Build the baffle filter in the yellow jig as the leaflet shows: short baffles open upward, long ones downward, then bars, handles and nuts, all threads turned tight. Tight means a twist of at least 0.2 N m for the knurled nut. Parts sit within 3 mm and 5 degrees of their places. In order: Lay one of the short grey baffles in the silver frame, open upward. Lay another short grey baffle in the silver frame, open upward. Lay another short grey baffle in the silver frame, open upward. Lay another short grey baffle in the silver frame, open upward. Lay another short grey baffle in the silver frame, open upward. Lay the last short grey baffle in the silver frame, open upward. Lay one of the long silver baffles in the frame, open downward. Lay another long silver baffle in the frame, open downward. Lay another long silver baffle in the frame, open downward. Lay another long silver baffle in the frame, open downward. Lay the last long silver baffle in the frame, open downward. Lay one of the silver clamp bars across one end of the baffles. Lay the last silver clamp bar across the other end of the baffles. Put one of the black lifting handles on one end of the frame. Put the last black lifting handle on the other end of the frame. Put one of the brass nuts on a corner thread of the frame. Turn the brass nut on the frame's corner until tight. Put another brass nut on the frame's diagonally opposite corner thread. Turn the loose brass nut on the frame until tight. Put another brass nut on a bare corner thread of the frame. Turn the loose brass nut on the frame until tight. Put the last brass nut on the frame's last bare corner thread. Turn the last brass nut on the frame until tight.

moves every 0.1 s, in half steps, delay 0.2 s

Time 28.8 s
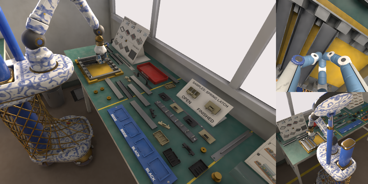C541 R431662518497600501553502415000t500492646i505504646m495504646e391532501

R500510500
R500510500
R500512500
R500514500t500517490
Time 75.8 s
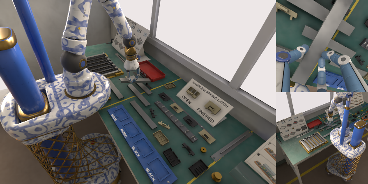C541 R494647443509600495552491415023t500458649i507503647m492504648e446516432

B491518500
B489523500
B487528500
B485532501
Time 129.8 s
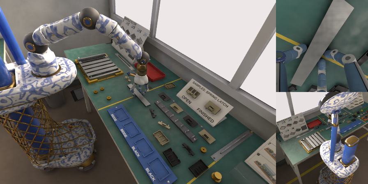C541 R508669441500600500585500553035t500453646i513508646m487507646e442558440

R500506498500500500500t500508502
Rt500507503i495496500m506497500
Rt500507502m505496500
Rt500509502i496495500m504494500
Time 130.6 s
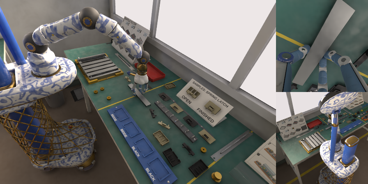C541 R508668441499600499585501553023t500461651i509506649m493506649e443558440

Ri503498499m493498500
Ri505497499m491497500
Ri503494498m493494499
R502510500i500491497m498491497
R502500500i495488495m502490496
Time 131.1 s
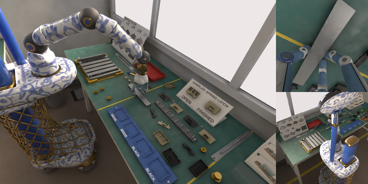C541 R508668441499600499585502553029t500462651i511508649m487508649e443558441

R502486500
R500468500i495498499
R496454503i493498498m502494498
R484444515502508498500i492497498
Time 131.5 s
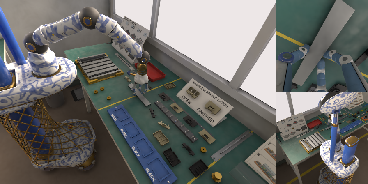C541 R508666441499600500585501553028t500460652i510505647m486504648e441556440

R468440531500516500500i492494497m504494497
R442452558500528500500t500510499i494491496m505493497
R422472581500538500500i497489496
R409488593500544502500
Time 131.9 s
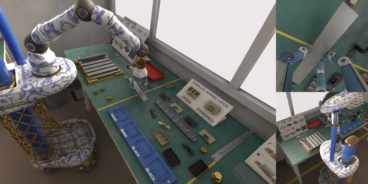C541 R505656444501600500588499548026t500461652i504507647m485505648e437548442

R406496596500546502500
R407500594500546502500
R407500594500546502500
R405500594500546502500
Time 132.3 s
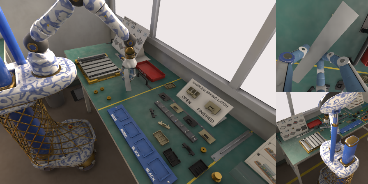C541 R484652464501600499599499516025t500459652i504505647m486503648e423533457

R405500594500546502500
R407500594501544504500
R407500594501544504500
R407500594500546502500
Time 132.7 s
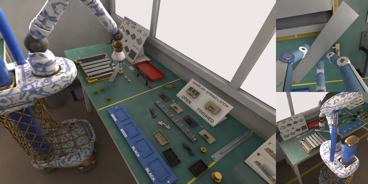C541 R465652484501600499598499482025t500459652i504505647m486503648e412528470

R407498594500546502500
R407498594500546502500
R407500594500546502500
R407500594500546502500
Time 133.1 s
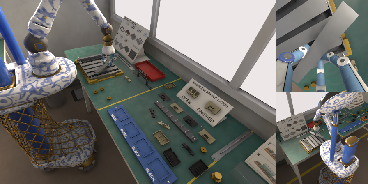C541 R445652503499600498587500451025t500459652i504505647m486503648e400526481

R407502592500544502500
R414506584500542502500
R427512574502536502500
R450520552502526502500
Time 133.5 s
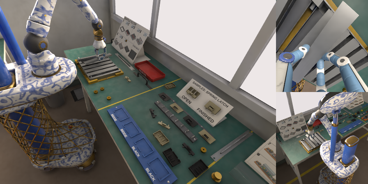C541 R428653520499600498569500428025t500459652i504505647m486503648e390526489

R470522529500514502500
R488516512500506502500
hold
hold
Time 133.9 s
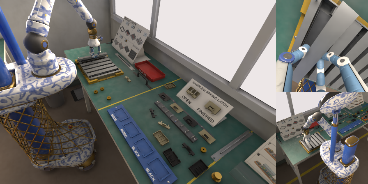C541 R416657532497600498553500415025t500459652i504505647m486503648e384530497

hold
R507506493509488507500
R514512486516478512500
R512510486513484508500
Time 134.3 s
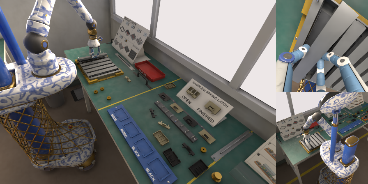C541 R416657532497600499553500415025t500459652i504505647m486503648e384530497

R503504493506494499500
R496502501501498494500
R498502500499500492500
R500504500497502492500
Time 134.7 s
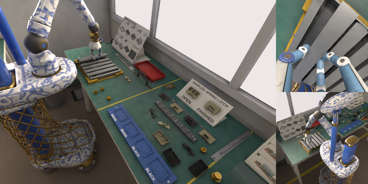C541 R418659530493600506561509422025t500459652i504505647m486503648e391529493

R498506498497500492500
R496506499495500495500
R498504498495500497500
R498502500495500497500
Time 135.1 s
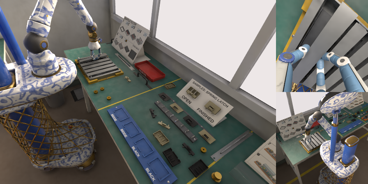C541 R417660530499600504562504422025t500459652i504505647m486503648e387530495

R496502499495500497500
hold
R498502498498500500500
hold
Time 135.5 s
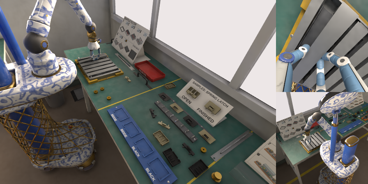C541 R417661530501600501561501421025t500459652i504505647m486503648e385530497

hold
R500500500
hold
hold
hold
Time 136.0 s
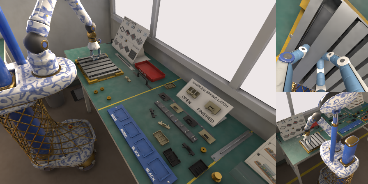C541 R417661530501600500561500421025t500459652i504504647m486503647e385531497

Rt500487498i505503500m503507498
Rt500487499m502510499
Rt500486499i505503500m502510499
Rt500486498i504503501m499504501
Rt500492498i501501500m497501502
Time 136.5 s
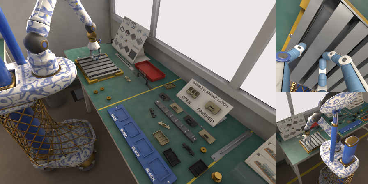C541 R417661530501600500561500421036t500447651i508507646m490509645e385531497

Rt500487497m497498503
Rt500485496m496497502
R498502500500500502500t500483496m495497502
Rt500482497i499500501m494499503
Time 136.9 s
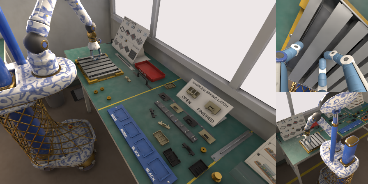C541 R417661530501600500561500421038t500443649i510508647m490506646e385531497

Rm495503503
R497500505500500500500i497503502m497507503
R497502505i497506502m499512502
Rt500497498i497504501m504509501
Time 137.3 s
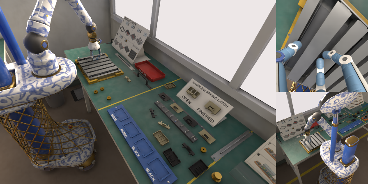C541 R417661529500600500561500421040t500440648i509505647m487502647e386531497

Rt500504498i498504499m506508500
Ri500503498m509506499
Ri504501499m509504499
Ri503498499m507502499
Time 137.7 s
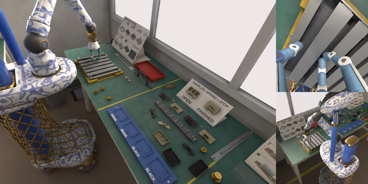C541 R416661530500600500561500421035t500444647i506508647m491507647e385531497

Ri501497500m503499500
Ri498497500m497497501
Rm492496501
hold
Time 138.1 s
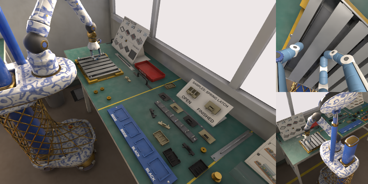C541 R417661530500600500561500421033t500445647i511506647m496506646e386531497

Rm497500500
Rm500502500
Rm501502500
hold
R500498500m501501500
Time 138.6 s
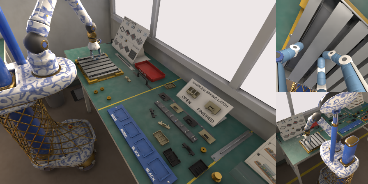C541 R417661530500600500561500421034t500445647i508505647m491504647e386531497

R500494500
R500486500
R500474500
R500466498
R500476498
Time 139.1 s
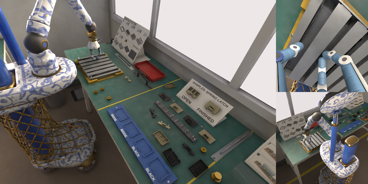C541 R417659530500600500561500421034t500445647i508505647m492505647e385530497

R500490500
hold
hold
R511486494t500503500i507504500m493504500
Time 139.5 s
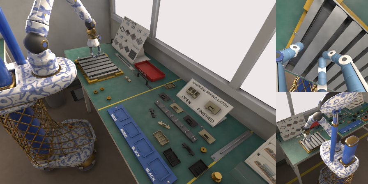C541 R417655530500600500561500421034t500445647i508505647m492505647e383528494

R528472485t500509500
R560472470500502500500t500512500
R590480455500504500500t500512500
R613490446500504500500t500512500m499500500
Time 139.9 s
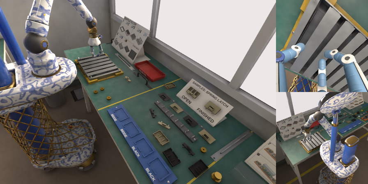C541 R423651527500600500561500421037t500453647i514508647m486509647e385526491

R620496439498504500500t500512500
R622500438498504500500t500512500
R624500438500504498500t500512500
R624500438500504498500t500512500
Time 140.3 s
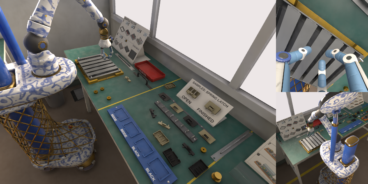C541 R444650517499600500559500419030t500466647i515509647m485509647e395528488

R622500438500506498500t500503500i497498499m503499499
R622500440t500506496i489494494m511494494
R624500438500504498500t500504500i501500500m499500500
R624500438500504498500t500506499i496497498m504497498
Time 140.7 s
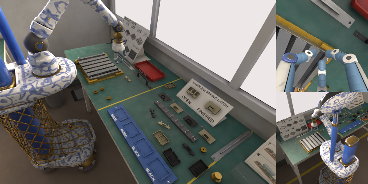C541 R473650503499600500556500417017t500478646i512507645m488507645e413536484

R624500438500504498500t500511496i489494493m511493493
R622500438500504498500t500500501i504503502m496503502
R620500441500506498500t500498503
R615502443t500495503m492506504
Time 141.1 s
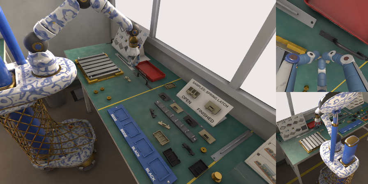C541 R496650491499600499554500416002t500487643i506503642m494502642e425545480

R603504449502504498500
R577508464
R549510478
R523506490
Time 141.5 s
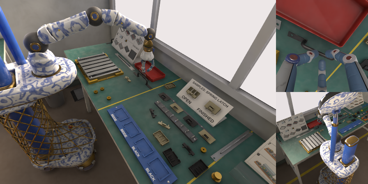C541 R521651479499600500551500414019t500482646i515509647m485509646e443568469

hold
hold
hold
hold
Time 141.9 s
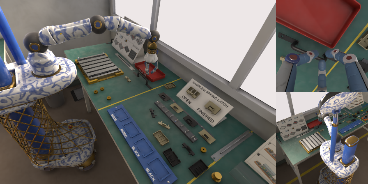C541 R523652478500600500551500414019t500482646i515509647m485509646e445573467

hold
R500500500 B500497500
B501492500
B502486500
B502480500
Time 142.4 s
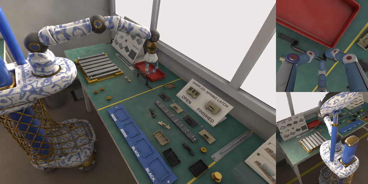C541 R524651477500600500551500414019t500482646i515509647m485509646e445573467

B503474500
B503468500
B504463500
B505458500
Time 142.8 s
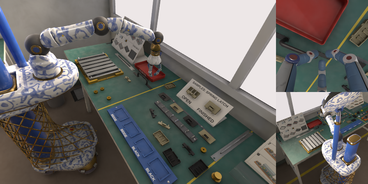C541 R531652469500600500551500414019t500482646i515509647m485509646e452573458

B505453500
B505449500
B506445500
B507442500
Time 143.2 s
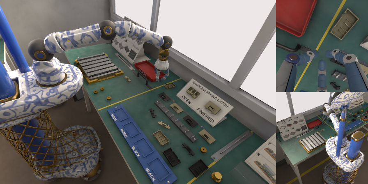C541 R543652453500600500551500414019t500482646i515509647m485509646e464573442

B507439500
B507436499
B507434500
B507433500
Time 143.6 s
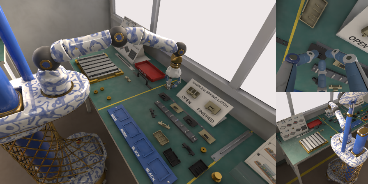C541 R557652436500600500551500414019t500482646i515509647m485509646e476573428

B507432500
B507432500
B507432500
B507433499
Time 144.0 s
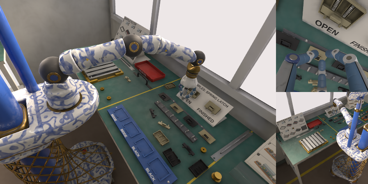C541 R574652413500600500551500414019t500482646i515509647m485509646e493573405

B507434499
B507436500
B507439500
B506442500
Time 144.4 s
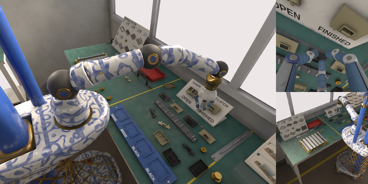C541 R594652388500600500551500414019t500482646i515509647m485509646e515573378

B506445500
B506449500
B505454500
B504458500
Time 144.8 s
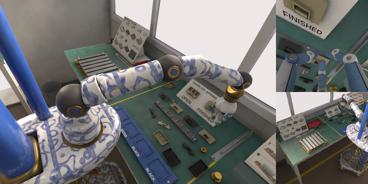C541 R607652372500600500551500414019t500482646i515509647m485509646e526573363

B504463500
B504469500
R500500502 B503475500
B502480500
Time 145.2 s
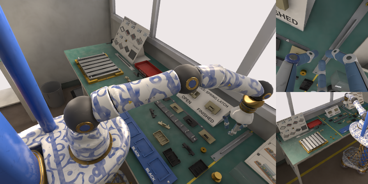C541 R618652358500600500551500414019t500482646i515509647m485509646e537573349

B501486500
B501492500
hold
hold
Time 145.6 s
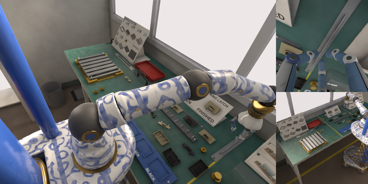C541 R622652352500600500551500414019t500482646i515509647m485509646e543573342

hold
hold
R504512497
R508526497
R515544494
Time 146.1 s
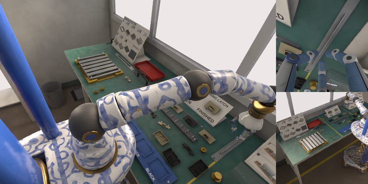C541 R623652352500600500551500414019t500482646i515509647m485509646e544574341

R517556493500502500500
R513554494
R506544497
R502534500
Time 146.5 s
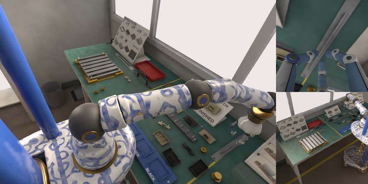C541 R625661351499600500550500413019t500482646i515509647m485509646e547586339

R500526502
hold
R500504500
R500502500
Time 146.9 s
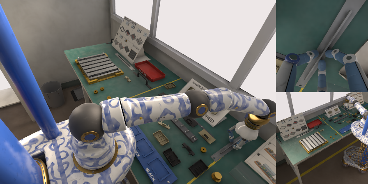C541 R626668351500600500550500413019t500482646i515509647m485509646e547590338

hold
Rt500502500i498499500m502499500
Rt500505500i496498500m504498500
hold
Rt500499500i496497500m504498500
Rt500499500i496497500m504497500
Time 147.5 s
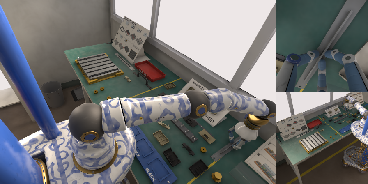C541 R626668351500600500550500413014t500484647i513508646m487507646e547590338

Ri501500500m504497500
Rm504497500
Rm504497500
Rm505497500
Rt500502499i499499499m502499499
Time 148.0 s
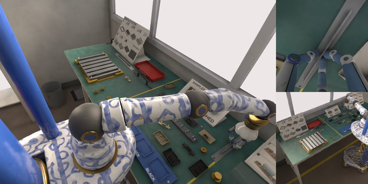C541 R626668350500600500550500413011t500483647i512507647m492505647e547590338

Rt500508497i491495496m508495495
Rt500508497i490494496m509494494
Rt500507497i491495495m508494494
Rt500506497i492495495m509494494
R500498500t500507497i491495495m510493494
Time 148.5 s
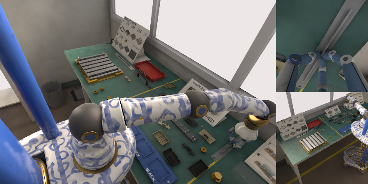C541 R626668351500600500550500413003t500488646i508505645m495504646e547590338

R500486500t500508496i490494494m511493493
R500470500t500509496i489494494m512492492
R500456500t500510495i488494493m513492491
R500450500t500511495i487493492m514491490
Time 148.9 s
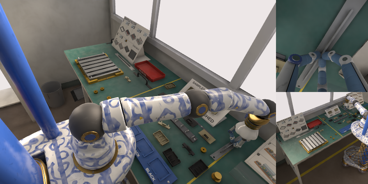C541 R626665351500600500550500413001t500488646i507504645m495503646e547588338

R500446500t500512494i486492491m515491489
R495444497500498500500i485492490m516490488
R480442487500490500500t500513493i484491489m517489487
R458446476500478500500t500514492m518489486
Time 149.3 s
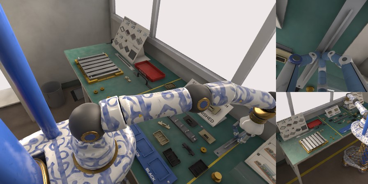C541 R626656351500600500550500413001t500488646i507504645m496503645e546584339

R425462473500462500500t500515492i483490488m519488486
R400480481498450500500t500516491i482490487m520488485
R391490513498444500500i481489486m521487484
R392496549498442502500t500517490i480489485m521487483
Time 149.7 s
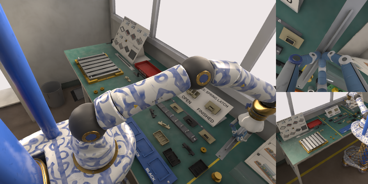C541 R612647346501600500570500429000t500489645i507503645m496503645e536554341

R400498574498442502500t500518490i479488484m522486482
R406500588498442502500t500518489i478488483m523486481
R411498593498442502500
R416500594498442502500
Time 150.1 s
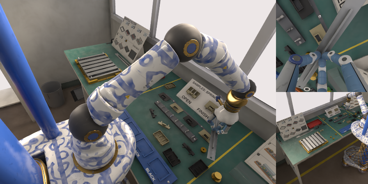C541 R590647360501600500593499464000t500489645i506503644m496503645e523539346

R418500596500442502500t500518489
R418500598500442502500
R418498598500442502500
R420498596500444502500
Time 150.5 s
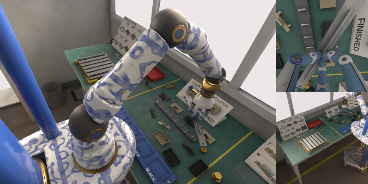C541 R573647379501600500600499506000t500489645i506503644m496503645e515534351

R427498588500448500500
R434498579500454500500
R449500561500464502500
R468500539500476502500
